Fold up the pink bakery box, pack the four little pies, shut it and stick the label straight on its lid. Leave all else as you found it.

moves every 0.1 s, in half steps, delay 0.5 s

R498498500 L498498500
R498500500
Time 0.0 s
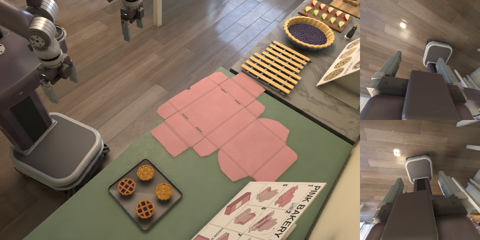C554 R414679404501600500459500409094e354588404 L462684494500600500458500409094e403591491

hold
Re504492499 L498500498e504492499
Re506486501 Le508488501
Re510482500 Le510484500
R498500498e510482500 Le510484500
Re512478500 Le512480500
Re516476499 Le514478502
Re518474501 Le516476501
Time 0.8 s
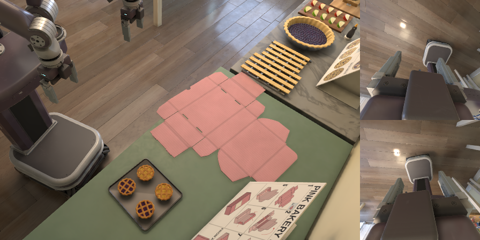C554 R414679404500600500459500409094e354588404 L462684494500600500458500409094e403591491

Re520472501 Le518476501
R498500500e520472501 Le518474501
Re520474501 Le520476501
Re520476501 L496498501e518478501
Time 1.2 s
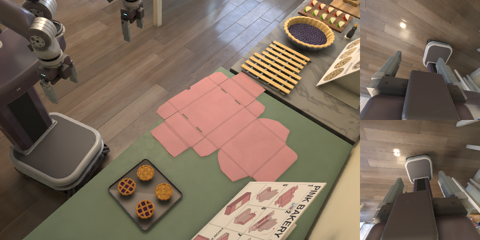C554 R414679404500600500459500409094e357584404 L462684494500600500458500409094e406587491

Re520476501 Le518478501
Re520476501 Le518478501
Re520478501 Le518480501
Re520480501 Le518482501
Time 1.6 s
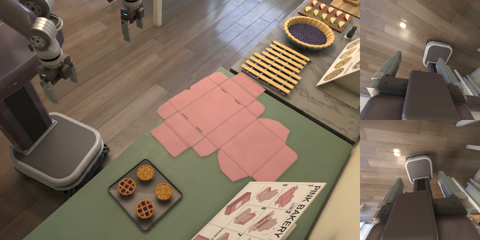C554 R414680404500600500459500409094e362577404 L463684494500600500458500409094e411581491

Re518480501 Le518482501
R496498499e518482501 Le518484501
Re518482501 Le516484501
Re520482501 Le516484501
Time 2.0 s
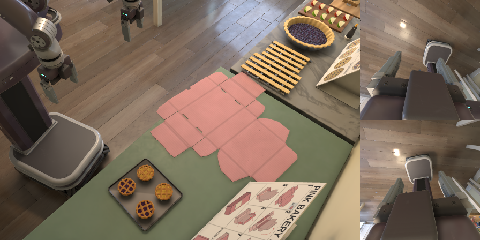C554 R414680404500600500459500409094e367572404 L462684494500600500458500409094e415577492

Re520482501 Le516486501
Re520484501 Le516486501
Re518486501 Le516486501
Re518486501 Le514488502
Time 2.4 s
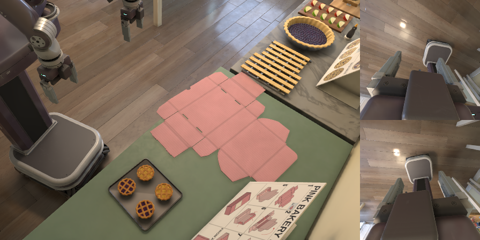C554 R414680404500600500459500409094e370569404 L463684494500600500458500409094e418574492

R496498501e516488501 Le512490500
Re514490502 L496496499e512490500
Re514490500 Le512490500
Re514490500 Le512490500
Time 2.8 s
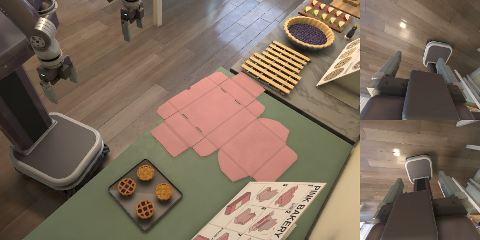C554 R414680404500600500459500409094e375565404 L463684494500600500458500409094e423570492

Re512490500 Le512492500
Re512492500 Le510492500
Re510492500 Le508494501
R498496498e508494501 Le508494501
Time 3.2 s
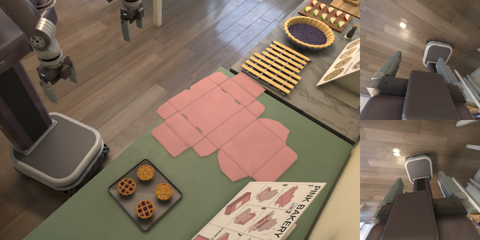C554 R414680404500600500459500409094e379562404 L462684494500600500458500409094e425568492

Re508494501 L498496500e506494501
Re508494501 Le506494501
Re508494501 Le506496501
Re508496501 Le506496499
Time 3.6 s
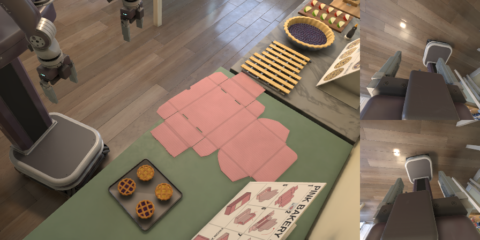C554 R414680404500600500459500409094e382561404 L462684494500600500458500409094e428567492

Re506496501 Le506496499
Re506496501 Le506496499
hold
hold
